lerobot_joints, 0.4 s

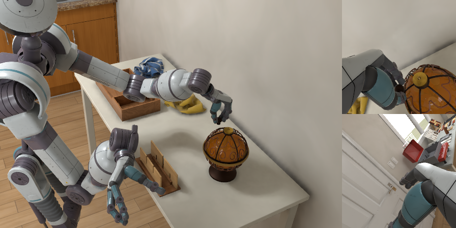R joints 30 -1 22 133 -64 -81 101, 490 -588 479, 69 -68 -25, -70 -72 0, 119, tips 21 -14 152, 30 130 154, 6 130 155. L joints 61 12 -39 90 7 -110 63, 793 73 298, -1 -1 -100, -83 -56 1, 19, tips 22 -38 153, 33 -76 154, 9 -78 155. Torso joints 562. Base. Camera 558 -1369 1379, 1 80 -59, 100 1 2
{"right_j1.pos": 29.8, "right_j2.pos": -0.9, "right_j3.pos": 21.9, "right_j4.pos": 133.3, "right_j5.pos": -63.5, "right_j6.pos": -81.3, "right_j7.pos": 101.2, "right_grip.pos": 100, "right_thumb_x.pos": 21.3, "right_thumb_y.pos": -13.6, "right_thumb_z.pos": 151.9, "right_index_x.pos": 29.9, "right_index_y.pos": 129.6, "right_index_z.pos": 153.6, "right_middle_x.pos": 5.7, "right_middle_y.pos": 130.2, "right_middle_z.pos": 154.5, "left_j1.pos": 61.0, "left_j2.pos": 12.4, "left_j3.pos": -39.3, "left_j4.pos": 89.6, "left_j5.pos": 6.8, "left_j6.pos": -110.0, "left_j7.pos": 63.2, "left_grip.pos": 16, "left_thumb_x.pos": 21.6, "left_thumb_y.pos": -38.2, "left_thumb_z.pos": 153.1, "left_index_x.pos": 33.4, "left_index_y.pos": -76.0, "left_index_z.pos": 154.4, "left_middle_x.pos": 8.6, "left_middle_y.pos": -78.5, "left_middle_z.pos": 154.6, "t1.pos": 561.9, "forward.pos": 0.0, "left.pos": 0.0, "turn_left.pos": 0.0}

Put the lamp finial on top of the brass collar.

{"right_j1.pos": 29.9, "right_j2.pos": -0.9, "right_j3.pos": 21.9, "right_j4.pos": 133.5, "right_j5.pos": -63.4, "right_j6.pos": -81.3, "right_j7.pos": 101.1, "right_grip.pos": 100, "right_thumb_x.pos": 21.2, "right_thumb_y.pos": -13.5, "right_thumb_z.pos": 151.9, "right_index_x.pos": 30.0, "right_index_y.pos": 129.5, "right_index_z.pos": 153.6, "right_middle_x.pos": 5.7, "right_middle_y.pos": 130.2, "right_middle_z.pos": 154.5, "left_j1.pos": 68.0, "left_j2.pos": 12.2, "left_j3.pos": -45.7, "left_j4.pos": 83.7, "left_j5.pos": 13.0, "left_j6.pos": -108.0, "left_j7.pos": 68.2, "left_grip.pos": 3, "left_thumb_x.pos": 22.6, "left_thumb_y.pos": -51.2, "left_thumb_z.pos": 149.5, "left_index_x.pos": 32.4, "left_index_y.pos": -70.2, "left_index_z.pos": 152.6, "left_middle_x.pos": 8.3, "left_middle_y.pos": -70.6, "left_middle_z.pos": 151.6, "t1.pos": 561.4, "forward.pos": 0.1, "left.pos": -0.1, "turn_left.pos": 0.0}
